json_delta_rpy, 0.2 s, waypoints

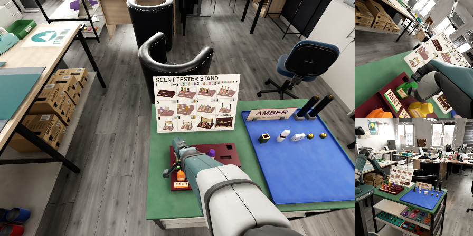R -33 559 111, 5 8 -100, -22 97 7, 11, tips 14 33 123, 22 58 125, 4 60 125. Base. Head 87 53. Camera -56 247 776, 3 61 -80, 100 -5 0

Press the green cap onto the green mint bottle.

{"arm": {"position": {"x": -0.1, "y": -0.8, "z": -1.2}, "rotation": {"roll": -0.2, "pitch": 0.0, "yaw": 0.1}, "grip": 0.06, "thumb": {"thumb_x": 0.0, "thumb_y": -1.0, "thumb_z": 0.0}, "index": {"index_x": 0.0, "index_y": 1.0, "index_z": 0.0}, "middle": {"middle_x": 0.0, "middle_y": 1.0, "middle_z": 0.0}}, "base": {"forward": -0.1, "left": 0.0, "turn_left": 0.0}}
